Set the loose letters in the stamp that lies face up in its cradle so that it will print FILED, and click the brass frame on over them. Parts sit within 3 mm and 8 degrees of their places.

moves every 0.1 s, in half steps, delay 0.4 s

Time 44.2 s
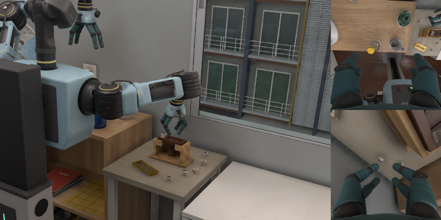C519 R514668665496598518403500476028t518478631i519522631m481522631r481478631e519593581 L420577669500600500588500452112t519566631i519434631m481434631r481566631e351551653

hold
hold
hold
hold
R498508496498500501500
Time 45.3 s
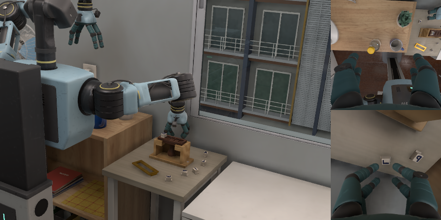C519 R518677670503598519401500517028t518478631i519522631m481522631r481478631e516597587 L420577669500600500588500452112t519566631i519434631m481434631r481566631e351551653

hold
hold
Rt500505500i500495500m500495500r500505500
hold
Rt500505500i500495500m500495500r500505500
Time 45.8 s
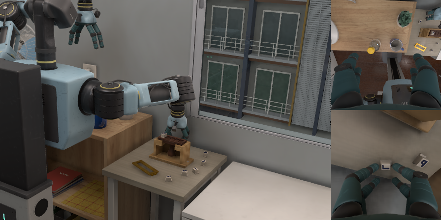C519 R518682670503598518401500517028t518478631i519522631m481522631r481478631e515599588 L420577669500600500588500452112t519566631i519434631m481434631r481566631e351551653

Rt500505500i500495500m500495500r500505500
Rt500501500i500499500m500499500r500501500
Rt500505498i500492497m500492497r500508497
Rt500509496i500484494m500486494r500514494
Rt500512495i500480492m500482492r500518492
R497496497i500482492m500487494r500513494
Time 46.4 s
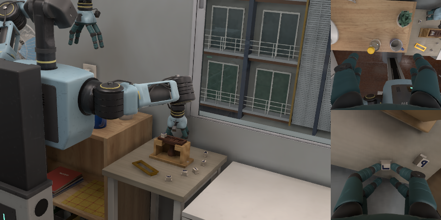C519 R518682670503598518401500517017t518484631i519517631m481516631r481484631e515599588 L420577669500600500588500452112t519566631i519434631m481434631r481566631e351551653

R496488495500494500500t500512496i500481492m500490496r500510496
R494476490500482500500
R491462482500456500500
R485452474500428500500t500512495
R482448466500406500500
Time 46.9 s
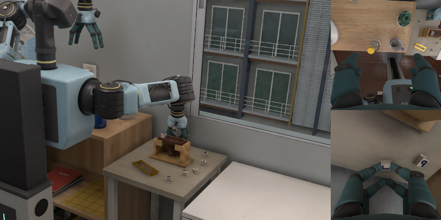C519 R518682670503598518401500517014t518485630i519515631m481506627r481494627e515599588 L420577669500600500588500452112t519566631i519434631m481434631r481566631e351551653

R479448465500392500500
R479452463500386500500
R480454463500384500500
R482458460500382500500e508490484
R483460459500382500500
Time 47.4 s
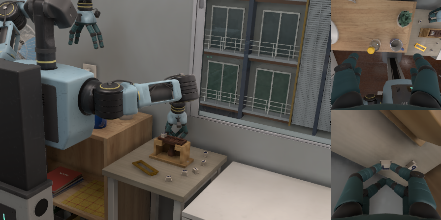C519 R516675666497598519401500485013t518486630i519515631m481506628r481494628e518597583 L420577669500600500588500452112t519566631i519434631m481434631r481566631e351551653

R485460459500382500500
R487462458500382500500
R489464457500380500500
R491466456498380501500
R493466457498380501500
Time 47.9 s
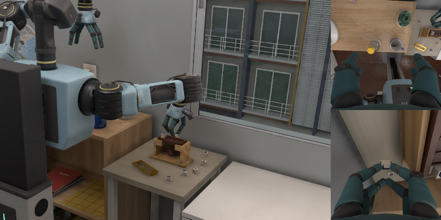C519 R513667659486598512440501420013t518486630i519515631m481506628r481494628e521595578 L420577669500600500588500452112t519566631i519434631m481434631r481566631e351551653

R498466458498382501500
R500466459500382500500e499484498
R502466458500382500500
R504468457500380500500
R505468459498380501500
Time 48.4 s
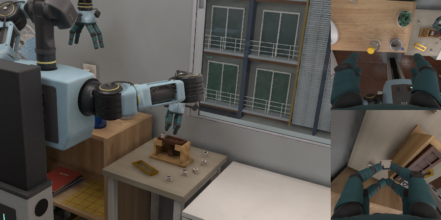C519 R511660651482598498515500401013t518486630i519515631m481506628r481494628e522594576 L420577669500600500588500452112t519566631i519434631m481434631r481566631e351551653

R508468460497382499500
R508468462497382499500
R509468464499382498500
R506468463500382500500e507482475
R506472463500382500500
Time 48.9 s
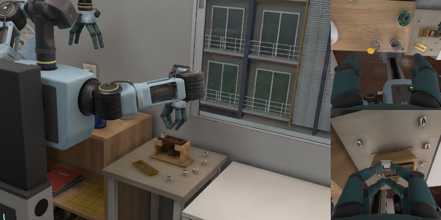C519 R512654643489598486582501442013t518486630i519515631m481506628r481494628e523591574 L420577669500600500588500452112t519566631i519434631m481434631r481566631e351551653

R506478461498384501500
R505496465497390499500
R504512472497398499500
R505528485500410500500
R504536494498424501500
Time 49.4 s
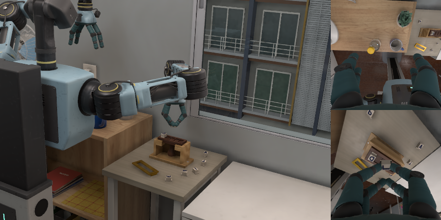C519 R514648636504598483598500518013t518486630i519515631m481506628r481494628e524588570 L420577669500600500588500452112t519566631i519434631m481434631r481566631e351551653

R502534499498442501500
R500526500500460500500
R498516501
hold
R499502498500496500500
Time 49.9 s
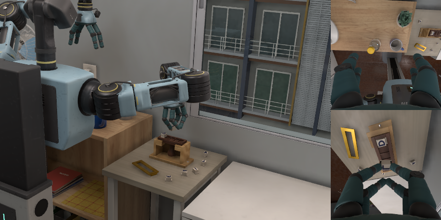C519 R515650631514598488566500575013t518486630i519515631m481506628r481494628e526589564 L420577669500600500588500452112t519566631i519434631m481434631r481566631e351551653

hold
R499498498
hold
hold
R498504501502500499500
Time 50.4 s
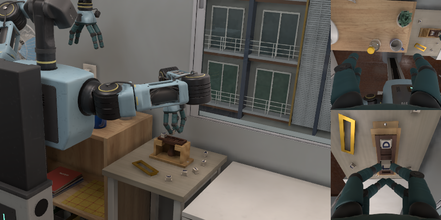C519 R515654631516598491551500586013t518486630i519515631m481506628r481494628e526590563 L420577669500600500588500452112t519566631i519434631m481434631r481566631e351551653

R498512501503498497500
R498520501
R500524500t500511496i500480491
R499522498
R499520498
R497518499
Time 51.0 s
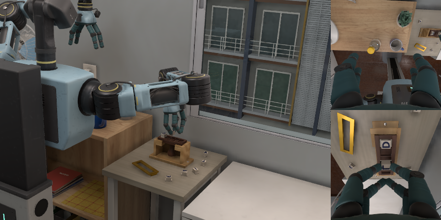C519 R516655632517598491551499586013t518486630i519515631m481506628r481494628e526591563 L420577669500600500588500452112t519566631i519434631m481434631r481566631e351551653

R497514499
R497510499
hold
hold
R499500498498500501500t500509497i500485494m500493497r500507497
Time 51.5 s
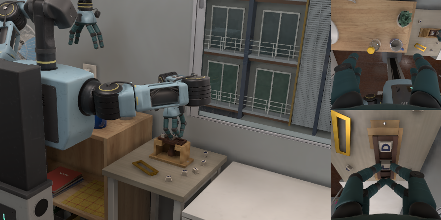C519 R516659632517598492550498586013t518485631i519515631m481506628r481494628e526592563 L420577669500600500588500452112t519566631i519434631m481434631r481566631e351551653

R500498500t500503499i500495498m500498499r500502499
R500496500t500499500i500501500m500501500r500499500
R497496499498500501500t500497500i500503500m500503500r500497500
R497494499t500495500i500505500m500505500r500495500e498492505
R497492499t500493500i500507500m500511502r500489502
R497484499500502500500t500496500i500504500m500511502r500489502
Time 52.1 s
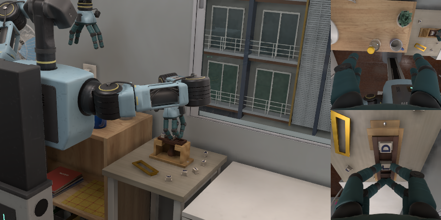C519 R516660632517598491550499586014t518485631i519515631m481506628r481494628e526593564 L420577669500600500588500452112t519566631i519434631m481434631r481566631e351551653

R500474496499506498500m500510502r500490502
R504468479498518496500
R509470459498532496500
R516484433495556493500m500502501r500498501
R521504414493576492500
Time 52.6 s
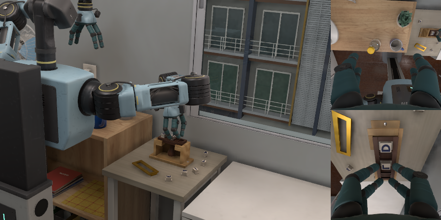C519 R516659632517598490550500586028t518478631i519522631m481515630r481485630e526591564 L420577669500600500588500452112t519566631i519434631m481434631r481566631e351551653

R523522404490592491500
R522534407488600492500
R520542412487604495500e506518457
R516548418486604497500e504516462
R517556424486602497500
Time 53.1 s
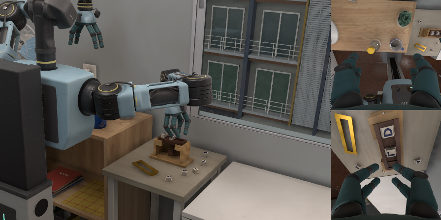C519 R518655624516597485570499571028t518478631i519522631m481521631r481479631e527591558 L420577669500600500588500452112t519566631i519434631m481434631r481566631e351551653

R515562431487596499500
R513564443487582501500
R510562455490564502500
R506550472494544500500
R500536485496528500500
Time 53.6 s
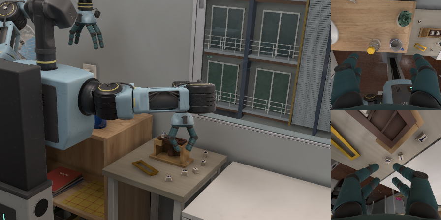C519 R522663606503595469599500510028t518478631i519522631m481522631r481478631e529594549 L420577669500600500588500452112t519566631i519434631m481434631r481566631e351551653

R497520493
R497510497
hold
hold
hold
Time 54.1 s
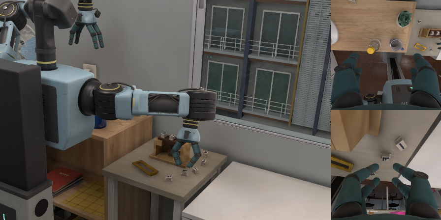C519 R524674598488593465595500468028t518478631i519522631m481522631r481478631e529598545 L420577669500600500588500452112t519566631i519434631m481434631r481566631e351551653

R497508499
R497518499502502499500
R497528497
R497530497
R497524499
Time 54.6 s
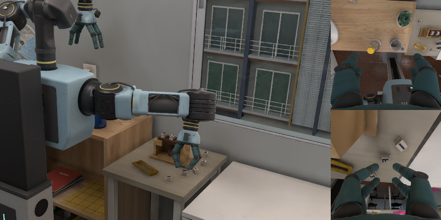C519 R524676598487593465594500465028t518478631i519522631m481522631r481478631e529599545 L420577669500600500588500452112t519566631i519434631m481434631r481566631e351551653

hold
hold
R497500499
hold
hold
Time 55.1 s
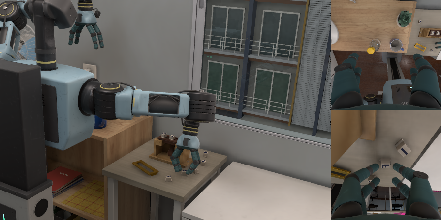C519 R523681598487593465594500465028t518478631i519522631m481522631r481478631e529600546 L420577669500600500588500452112t519566631i519434631m481434631r481566631e351551653

Rt500504500i500495500m500494500r500506500
hold
Rt500504500i500495500
Rt500504500i500495500m500495500r500505500
Rt500504500i500495500
Rt500504500
Rt500503498i500493497m500493497r500507497
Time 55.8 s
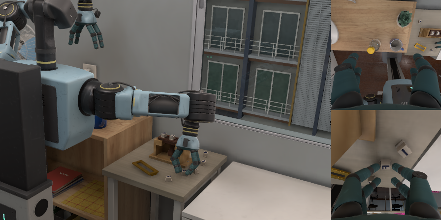C519 R523681598487593465594500465022t518481631i519519631m481518631r481482631e529600546 L420577669500600500588500452112t519566631i519434631m481434631r481566631e351551653

Rt500508497i500486494m500487494r500513494
Rt500511495i500481491m500482491r500518491
Rm500487493r500513493
R497490499501502502500t500512495i500482492m500489495r500511495
R497474499501506502500
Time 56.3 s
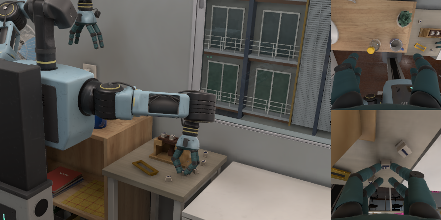C519 R523681598487593465594500465016t518484631i519516631m481513631r481487631e529600546 L420577669500600500588500452112t519566631i519434631m481434631r481566631e351551653

R495450504501524502500
R491428510500552500500
R488416522498580501500
R487416536498600501500
R486422549498610501500e499482492
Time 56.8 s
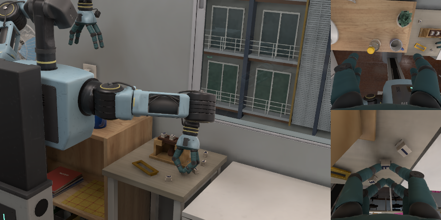C519 R523680598486593466593500464013t518485630i519514630m481506628r481494628e529600545 L420577669500600500588500452112t519566631i519434631m481434631r481566631e351551653

R483432559498616501500e498482496
R484440567498618501500
R485446573499618503500
R485450580501616502500
R487456585501614502500
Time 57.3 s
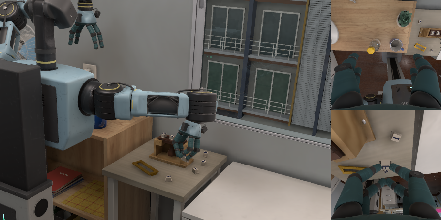C519 R521666603472593477565501424013t518485630i519514630m481506628r481494628e529597541 L420577669500600500588500452112t519566631i519434631m481434631r481566631e351551653

R487462585500604500500
R489474580500586500500
R490484565500562500500
R491496542501540502500
R494500522501522502500
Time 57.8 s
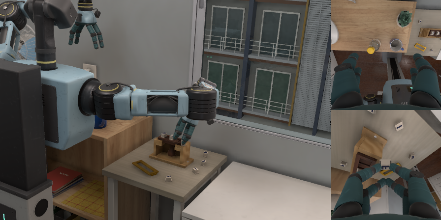C519 R519655618463593503492500400013t518485630i519514630m481506628r481494628e529595541 L420577669500600500588500452112t519566631i519434631m481434631r481566631e351551653

R497502508
R499500503502504499500
hold
R497500499
hold
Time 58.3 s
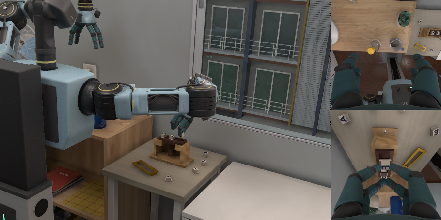C519 R517652630467593518451499413013t518485630i519514630m481506628r481494628e529594544 L420577669500600500588500452112t519566631i519434631m481434631r481566631e351551653

hold
R497506499499500498500
R497514499498500496500
R497522499e500498511
R497524499
R497522499
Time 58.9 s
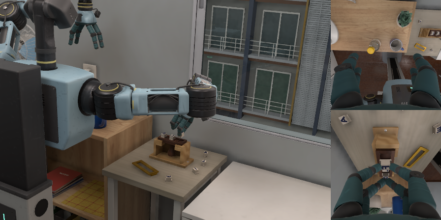C519 R517653631467592519450500414013t518485630i519514630m481506628r481494628e529594544 L420577669500600500588500452112t519566631i519434631m481434631r481566631e351551653

R497520499
R497518499
R499514498
R499510498
hold
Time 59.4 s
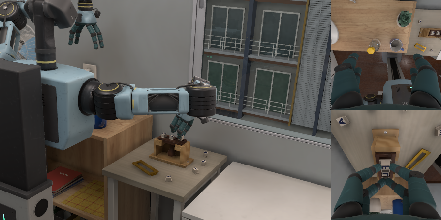C519 R517657631468593518450500414013t518485630i519514630m481506628r481494628e529594545 L420577669500600500588500452112t519566631i519434631m481434631r481566631e351551653

hold
hold
R497502499t500509497i500486494m500492496r500508496
R497500499t500503499i500495498m500497499r500503499
R497498499t500499500i500501500m500501500r500499500
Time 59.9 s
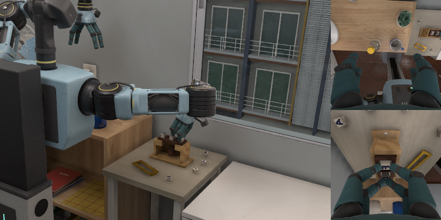C519 R517659631469593518450500414013t518485630i519514630m481506628r481494628e529595545 L420577669500600500588500452112t519566631i519434631m481434631r481566631e351551653

Rt500497500i500503500m500503500r500497500
R497496497t500495500i500505500m500505500r500495500
R497494497t500493500i500506500m500511501r500489501
R497484499t500496501i500506501m500511502r500489502
R498476496499496498500t500499501i500503501m500510502r500490502
R508472482498484494500
R518474460495470489500m500504501r500496501
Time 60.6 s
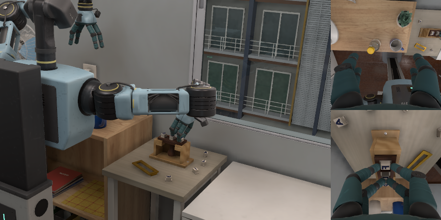C519 R517659631469593518450500414021t518481630i519518630m481510628r481490628e529595545 L420577669500600500588500452112t519566631i519434631m481434631r481566631e351551653

R532490435492450481500
R541510416492430475500
R545532410492416471500
R544550411495410467500
R538568419497410467500
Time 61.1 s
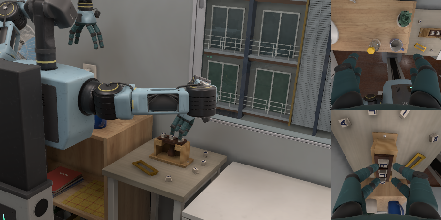C519 R519655627470594514458501409028t518478631i519522631m481521631r481479631e529594544 L420577669500600500588500452112t519566631i519434631m481434631r481566631e351551653

R532578431502414467500
R522582448504426472500
R515576463504440479500
R506562478505458485500
R503546486504472490500
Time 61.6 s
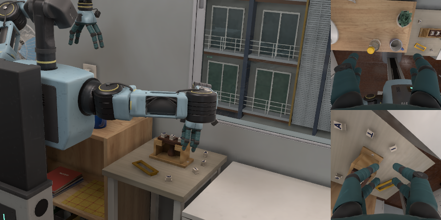C519 R528663611487599499512501401028t518478631i519522631m481522631r481478631e528596536 L420577669500600500588500452112t519566631i519434631m481434631r481566631e351551653

R500526494
hold
hold
hold
hold
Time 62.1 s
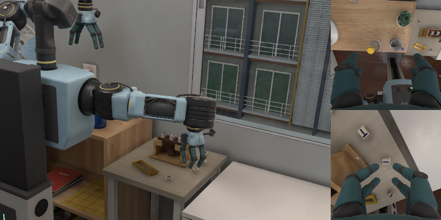C519 R531676605499600500545500411028t518478631i519522631m481522631r481478631e527599532 L420577669500600500588500452112t519566631i519434631m481434631r481566631e351551653

R498508501499502498500
R498520501499504498500
R498530501e505498517
R497534499
R497524499500502500500
hold
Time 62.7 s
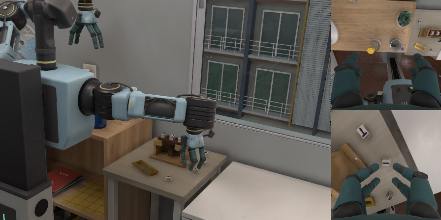C519 R531678605500600500546500411028t518478631i519522631m481522631r481478631e527599531 L420577669500600500588500452112t519566631i519434631m481434631r481566631e351551653

hold
hold
hold
Rt500505500i500494500m500496500r500504500
hold
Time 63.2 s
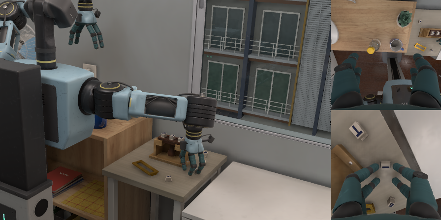C519 R531683605500600500545499411028t518478631i519522631m481522631r481478631e528599534 L420577669500600500588500452112t519566631i519434631m481434631r481566631e351551653

Rt500505500i500494500m500496500r500504500
Rt500505500i500494500m500496500r500504500
Rm500496500r500504500
Rt500501499i500498499m500498500r500502500
Rt500505498i500491497m500494498r500506498
Rt500510496i500484493m500488495r500512495
R497496499t500514494i500479490m500483492r500517492
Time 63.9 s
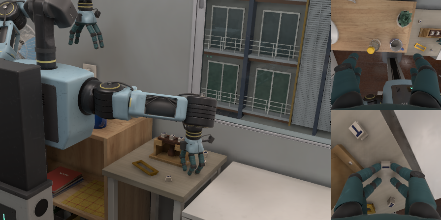C519 R531683605500600500545499411017t518484631i519517632m481517631r481483631e528599534 L420577669500600500588500452112t519566631i519434631m481434631r481566631e351551653

R497482499500502500500m500487494r500513494
R496460502502508499500t500514495i500479491m500491496r500509496
R494426507502524499500
R489396515500544500500
R476380536500564500500
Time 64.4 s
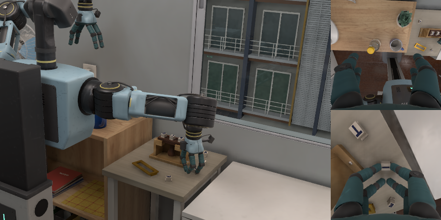C519 R531683605500600500545499411014t518485631i519515631m481507627r481493627e528599534 L420577669500600500588500452112t519566631i519434631m481434631r481566631e351551653

R463378556501578502500
R446392578500588500500e509466570
R437408595498592501500e507456597
R428430605498588501500
R425452608500582500500
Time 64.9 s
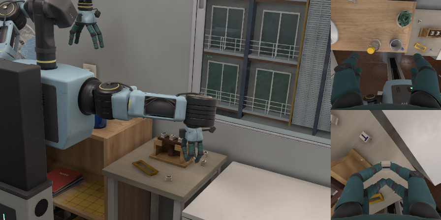C519 R530669607501600500527500404013t518486631i519515631m481506627r481494627e527597532 L420577669500600500588500452112t519566631i519434631m481434631r481566631e351551653

R436478591500564500500
R450500568501544502500
R469514541501526502500
R484518519503516501500
R492514507
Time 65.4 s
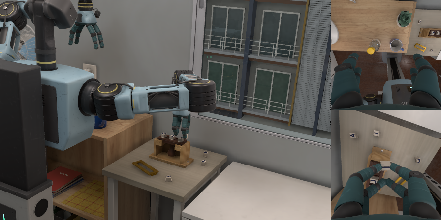C519 R519653625500600500470500405013t518486631i519515631m481506627r481494627e528590549 L420577669500600500588500452112t519566631i519434631m481434631r481566631e351551653

hold
R497502499
hold
hold
R499508498498500501500
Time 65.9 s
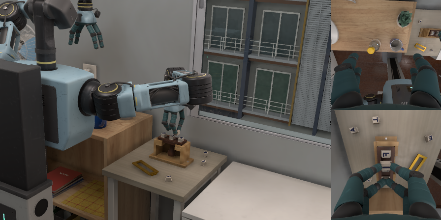C519 R512654634500600500450500413013t518486631i519515631m481506627r481494627e527589559 L420577669500600500588500452112t519566631i519434631m481434631r481566631e351551653

R501516497
R501522497
R499524498
R499522498
R499520498
R499518498
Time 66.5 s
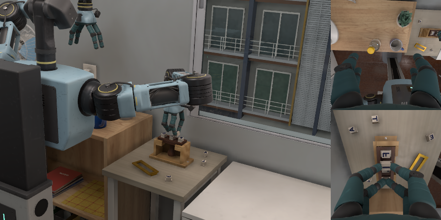C519 R512655634500600500449499414013t518486631i519515631m481506627r481494627e527590560 L420577669500600500588500452112t519566631i519434631m481434631r481566631e351551653

R497514499500502500500
R497510499
hold
R499504498500500500500
hold
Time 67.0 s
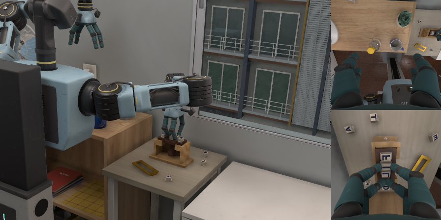C519 R513660634499600499449499414013t518486631i519515631m481506627r481494627e527591560 L420577669500600500588500452112t519566631i519434631m481434631r481566631e351551653

hold
R499502498t500506498i500489496m500496498r500504498
R499500498502500499500t500499500i500499500m500501500r500501500
R499498498t500498500i500502500m500502500r500498500
R499496498t500496500i500505500m500504500r500496500
Rt500494500i500507500m500508501r500491501
R499492498t500493500i500507500m500510503r500489503
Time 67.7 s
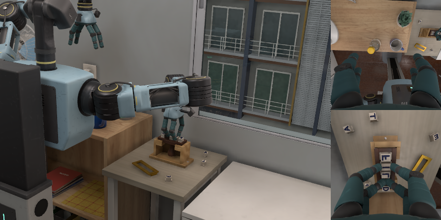C519 R512661634500600499449499414013t518486631i519515631m481506627r481494627e527592561 L420577669500600500588500452112t519566631i519434631m481434631r481566631e351551653

R497482499t500497500i500504500m500510503r500490503
R497470493500504500500i500501500m500508502r500492502
R492462471500516500500m500505501r500495501
R489460442500530500500
R486476407500550500500
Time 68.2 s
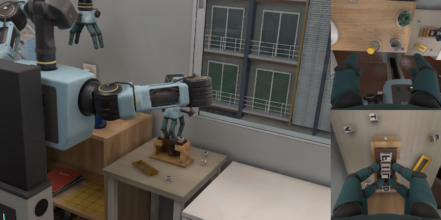C519 R512660634500600499449500414027t518479631i519521631m481513628r481487629e527592560 L420577669500600500588500452112t519566631i519434631m481434631r481566631e351551653

R484496381500566500500
R483522369500580500500
R484542366500586500500
R485564374498588501500
R488578386498584501500
